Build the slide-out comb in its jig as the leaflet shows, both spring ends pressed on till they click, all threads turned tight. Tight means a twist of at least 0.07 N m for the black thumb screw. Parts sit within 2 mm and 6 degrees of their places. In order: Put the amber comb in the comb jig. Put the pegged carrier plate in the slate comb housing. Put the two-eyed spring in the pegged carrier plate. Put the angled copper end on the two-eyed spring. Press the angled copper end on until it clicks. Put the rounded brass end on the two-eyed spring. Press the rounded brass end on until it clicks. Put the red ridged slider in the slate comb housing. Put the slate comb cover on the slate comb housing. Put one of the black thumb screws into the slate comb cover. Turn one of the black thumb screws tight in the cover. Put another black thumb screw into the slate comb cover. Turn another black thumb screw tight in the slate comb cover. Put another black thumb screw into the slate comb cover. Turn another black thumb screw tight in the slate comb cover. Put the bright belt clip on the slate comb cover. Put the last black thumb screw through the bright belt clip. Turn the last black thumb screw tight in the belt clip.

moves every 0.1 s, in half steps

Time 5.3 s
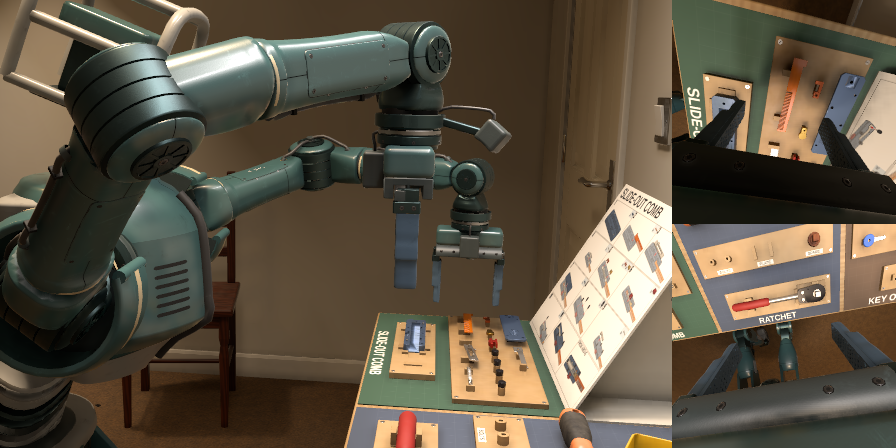C510 R519548451500600500492500400110e463507402 L560595585500600500599500485086e491539617

L506536499499498498460
L504522501500500498460
L502508500500500500460
L500500500500500500462
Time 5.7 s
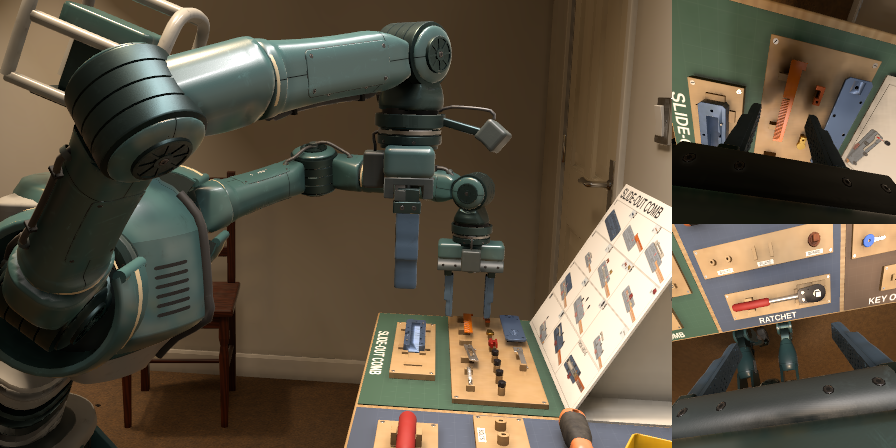C510 R519548451500600500492500400110e463507402 L561600585500600500599500486050e492541617

hold
hold
hold
hold
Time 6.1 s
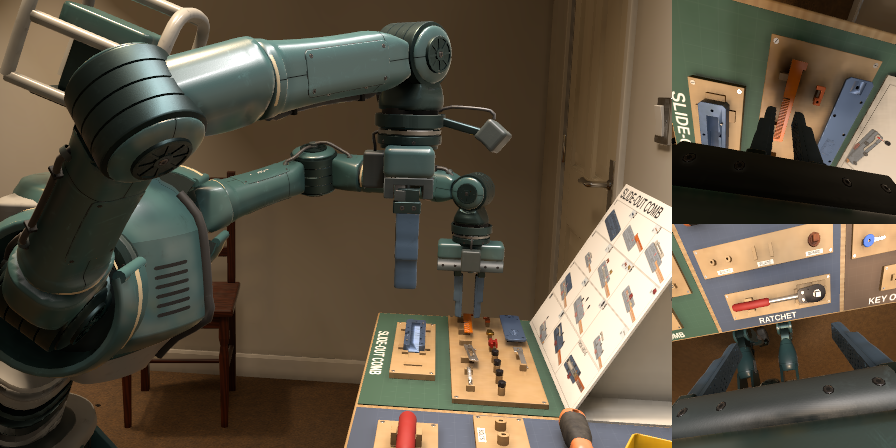C510 R519548451500600500492500400110e463507402 L561600585500600500599500486021e492541617

hold
L500506500
L500512500
L500514502
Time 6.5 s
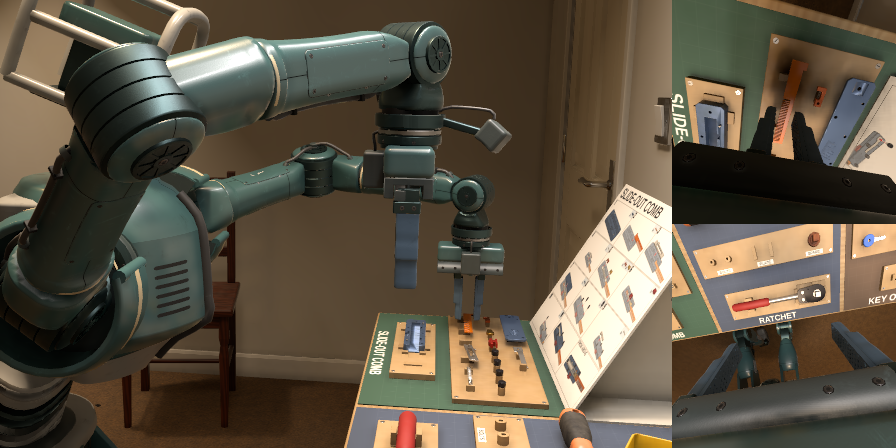C510 R519548451500600500492500400110e463507402 L561602585500600500599500486021e492541617

L500512502
L500508500
hold
hold
hold
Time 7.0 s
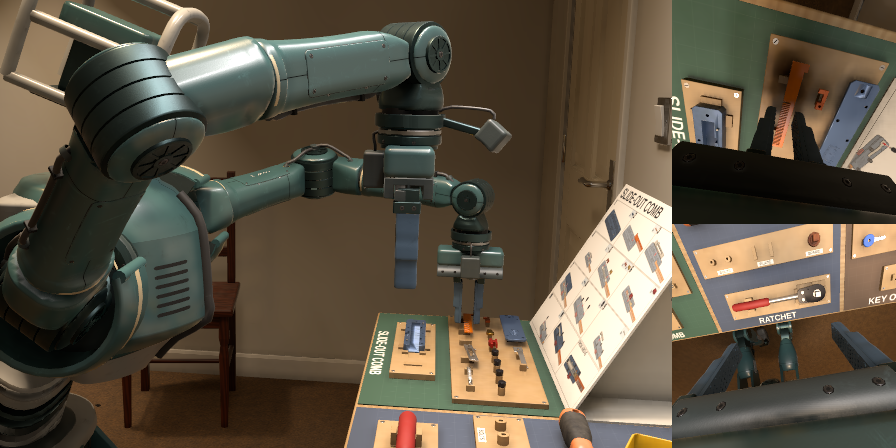C510 R519548451500600500492500400110e463507402 L561603585500600500599500486021e492542618

L500500500500500500479
hold
hold
hold
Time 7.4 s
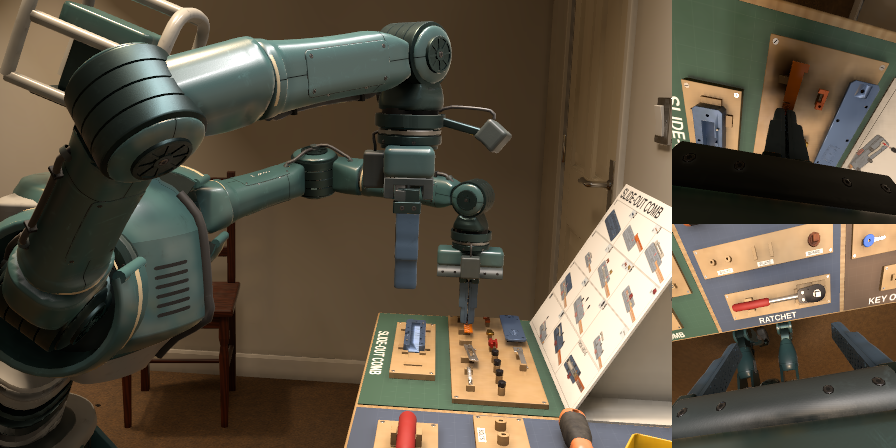C510 R519548451500600500492500400110e463507402 L561603585500600500599500486000e492542618

hold
hold
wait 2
L500500500500500500521
hold
